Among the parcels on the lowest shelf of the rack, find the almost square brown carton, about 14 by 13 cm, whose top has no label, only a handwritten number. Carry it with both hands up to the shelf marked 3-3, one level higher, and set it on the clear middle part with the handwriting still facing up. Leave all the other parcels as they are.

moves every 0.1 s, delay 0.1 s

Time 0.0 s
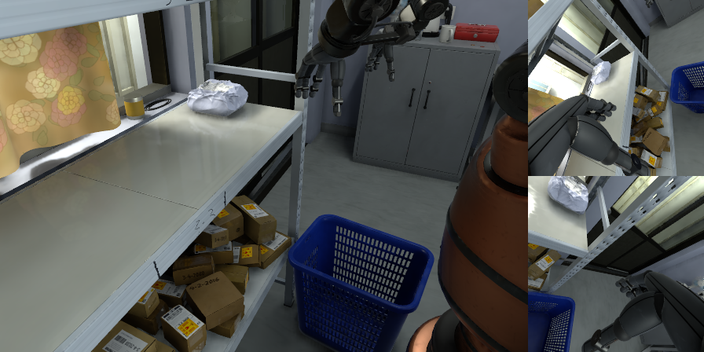C530 R578568498500600500464500593081t513490603i518589604m503590605r489590602e637473440 L527556407500600499536499407081t513510603i518411604m503411605r489410602e579459349

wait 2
L499501500500498498500
L498503501500496496500
L497505503500494494500
L496507504500491491500
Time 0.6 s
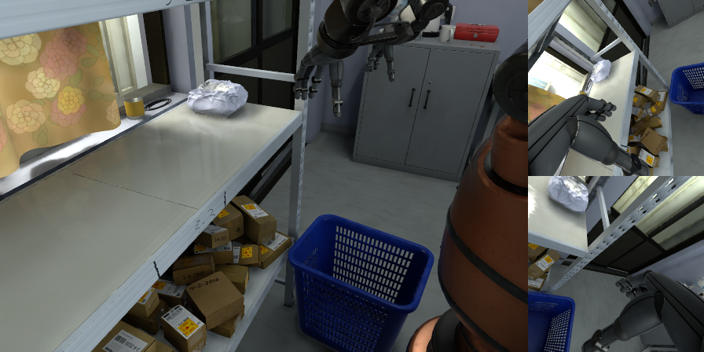C530 R578568498500600500464500593081t513490603i518589604m503590605r489590602e637473440 L527557408503600499538498408081t513510603i518411604m503411605r489410602e578459351

L495510505500488488500e487498522
L494512506501485486500e483499527
L493516508501483485500
L491519509501480483500
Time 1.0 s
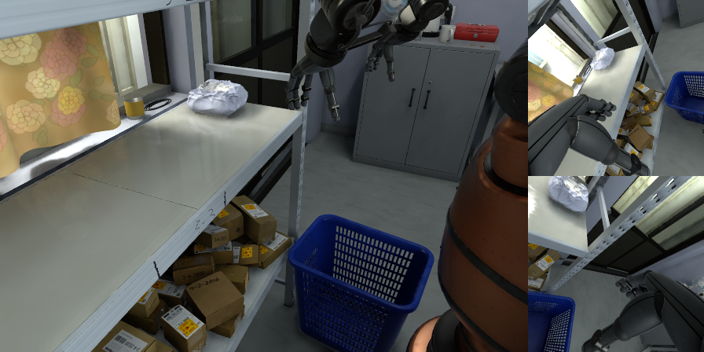C530 R578568498500600500464500593081t513490603i518589604m503590605r489590602e637473440 L525561410520598502553490416081t513510603i518411604m503411605r489410602e572459360

L490523510502478480500
L488527511503475479500e466515528
L487531512504473478500e462521525
L486535512506471477500e460527521
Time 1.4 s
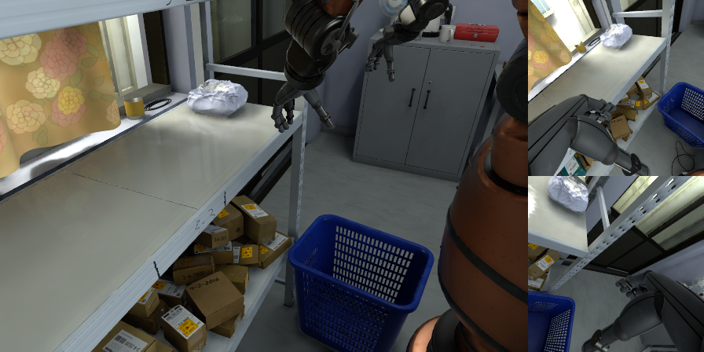C530 R578568498500600500464500593081t513490603i518589604m503590605r489590602e637473440 L522571415545588515573474437081t513510603i518411604m503411605r489410602e559463372

L485539512507469476500e458532518
L484542509507467475500e458538512
L483544507508465475500e459543506
L483546504509464475500e462547500
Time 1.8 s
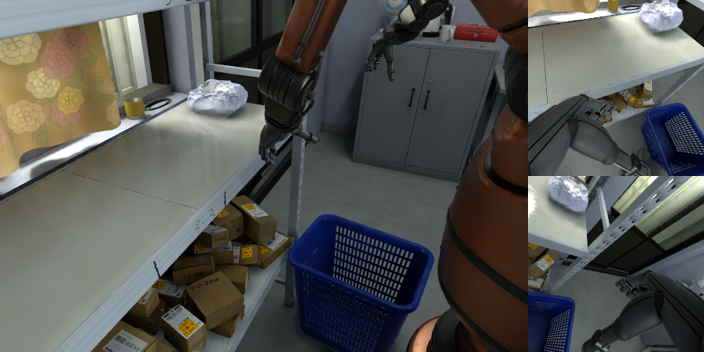C530 R578568499500600500464500593081t513490603i518589604m503590605r489590602e637473440 L516587421559565548580448471081t513510603i518411604m503411605r489410602e540477380

L482548500510464476500e465550494
L482549496510463477500e470553489
L483548493510462477500e476552485
R501499500 L485547489511463478500e480554481
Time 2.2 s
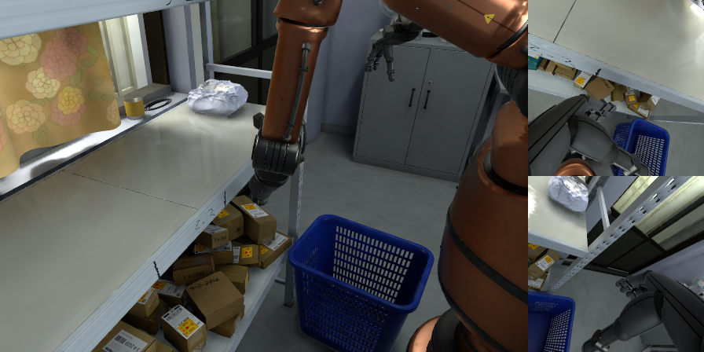C530 R578568498500600500464500593081t513490603i518589604m503590605r489590602e637473440 L507608423541535584563422502081t513510603i518411604m503411605r489410602e525499378

L487544485511464481500e486550478
L489543481510465482500
L491541479510467484500
L493536479509470486500
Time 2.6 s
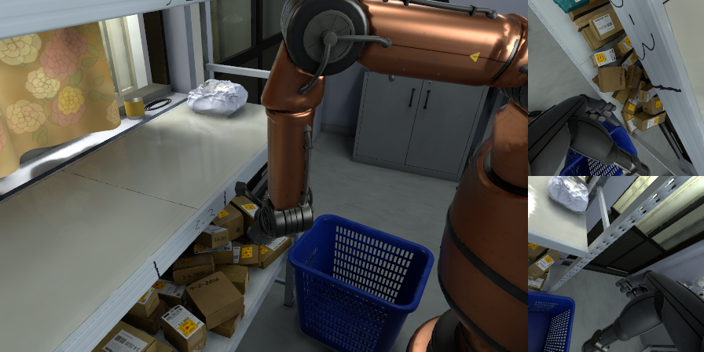C530 R578568498500600500464500593081t513490603i518589604m503590605r489590602e637473440 L500627417496514599530406514081t513510603i518411604m503411605r489410602e518522369

L495533480508473487500e502536479
L497528481507476489500
L499523482506480492500
L500518486504484494500
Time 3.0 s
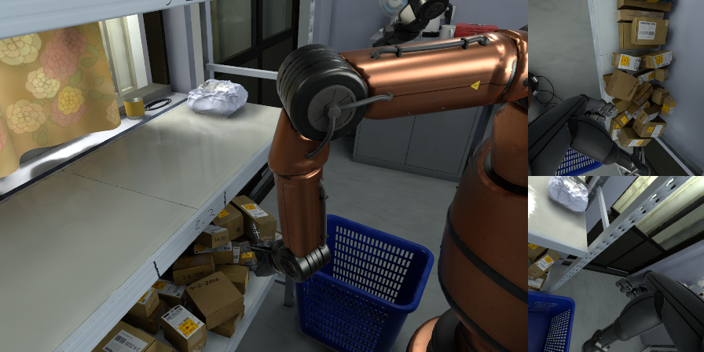C530 R578568499500600500464500593081t513490603i518589604m503590605r489590602e637473440 L496642408457506590505401509081t513510603i518411604m503411605r489410602e518538361

L501513490503489496500
L501507494502494498500
hold
L500500499500499499500
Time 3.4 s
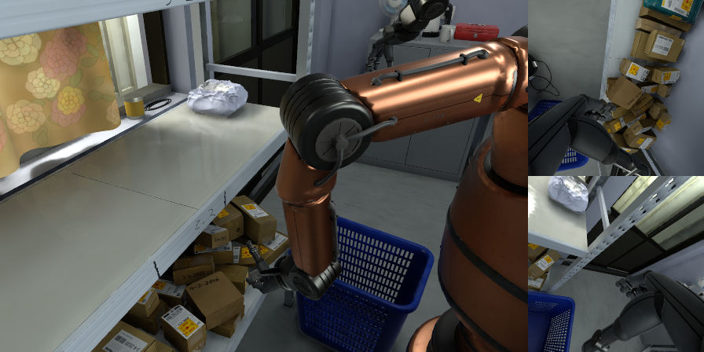C530 R578568499500600500464500593081t513490603i518589604m503590605r489590602e637473440 L496648403442505582498400504081t513510603i518411604m503411605r489410602e520545357

hold
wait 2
Lr500501500
Li501500500r500515501
Li502500500m501500500r500540492
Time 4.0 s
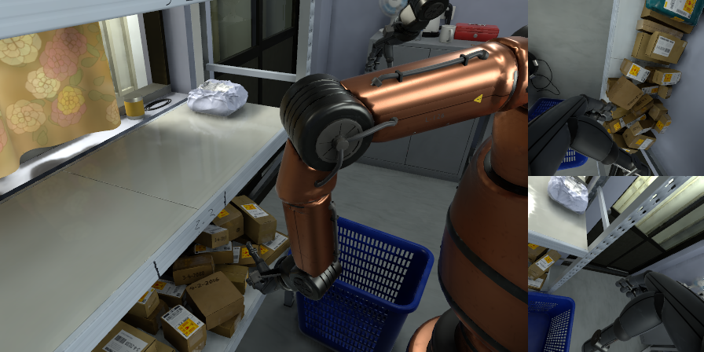C530 R578568498500600500464500593081t513490603i518589604m503590605r489590602e637473440 L496648403442505581497400504081t513510603i518411604m503411605r489410602e520545357

Lm502500500r502553468
Lr502539454
hold
hold
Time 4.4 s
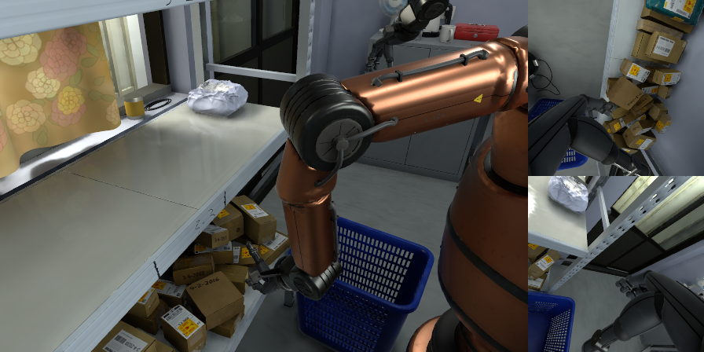C530 R578568498500600500464500593081t513490603i518589604m503590605r489590602e637473440 L496648403442505581497400504081t513510603i520411604m505411605r491465574e520545357

Lr500500495
hold
Rt512507502i500505498m500502500
Rt538530498i502515492m500512498r500506498
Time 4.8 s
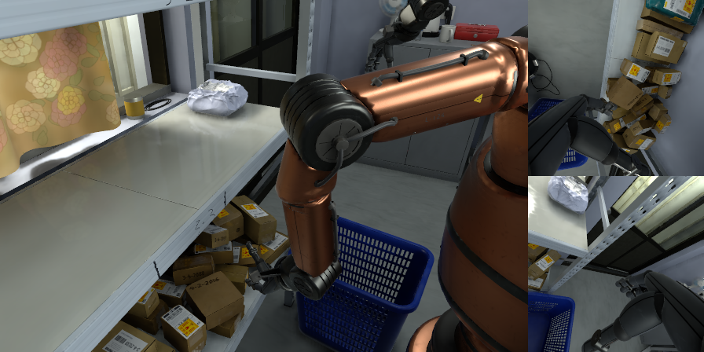C530 R578568498500600500464500593081t513490603i518589604m503590605r489590602e637473440 L496648403442505581497400504081t513511603i520411604m505411605r491466556e520545357

Rt550556484i503522487m500526491r498513494
Rt536573467i504525481m500532485r497525485
Rt503571460i503518485m500525484r497521487
Rt484548471m500512490r497517487
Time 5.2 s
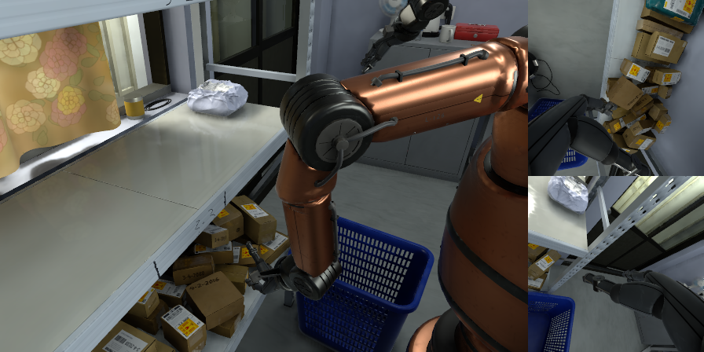C530 R578568499500600500464500593052t567551584i521613590m503620595r487609593e637473440 L496648403442505581497400504081t513511603i520411604m505411605r491467556e520545357

Rm501506494r498509492
Rt489508497i501503497
Rt494503500i500500499 L500500500
R500502500i500500499m500500499r500501499 L500502500
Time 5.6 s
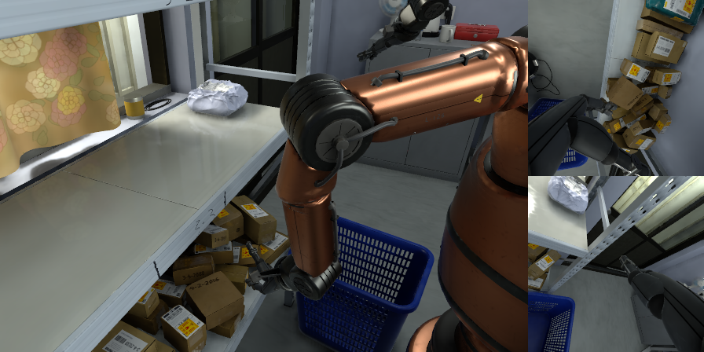C530 R578568499500600500464500593025t549586563i522618584m504629586r485621583e637473440 L496648403442505581497400504081t513511603i520411604m505411605r491467556e520545357

R500506500t498501500i500502498e500507500 L500506500e500507499
R500511500i500503497e501512500 L500511500e500511499
R500515499e502517500 L501515500e500515499
R500519500e501520500 L500519500e500519500
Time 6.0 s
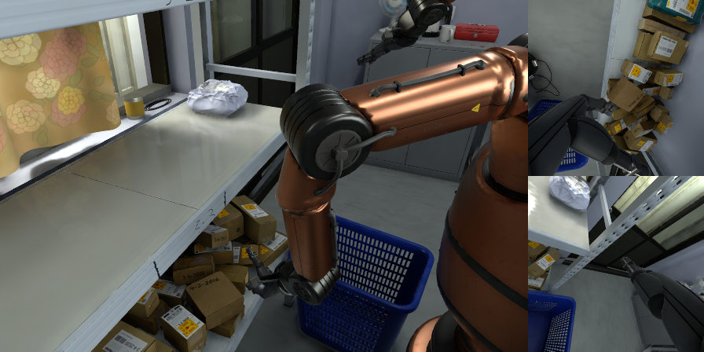C530 R578572499500600500464500593024t547587563i522620582m504628586r485622582e636476440 L495652403442505581497400504081t513511603i520411604m505411605r491467556e520548357

R501524500i500500499e499522500 L500523500e500524500
R501525500t501500500i500500499e496522499 L500525500e501525500
R500523500i500499500e497521499 L500523500e501523500
R500520499i500499500e499520500 L501520500e500520500
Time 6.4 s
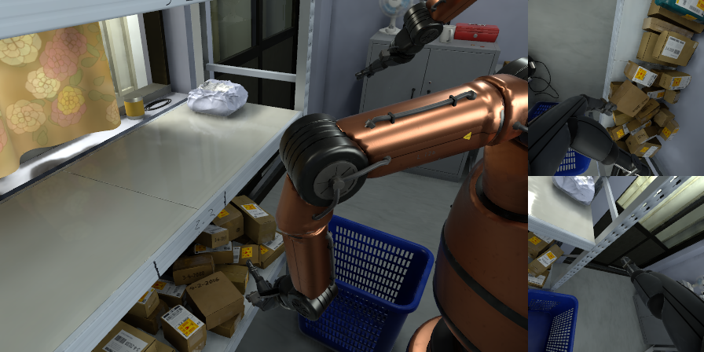C530 R578582499500600500464500593023t547587563i522618585m504628585r485622582e636485440 L495662403442505581497400504081t513511603i520411604m505411605r491467556e520558357

R500519499t499500500i501503496e500520500 L501519500e500520500
R500520500e500520500 L500520500e500520500
R500519500e500520500 L500519499e500519500
R500520500i500503496e500520500 L500520500e500520500
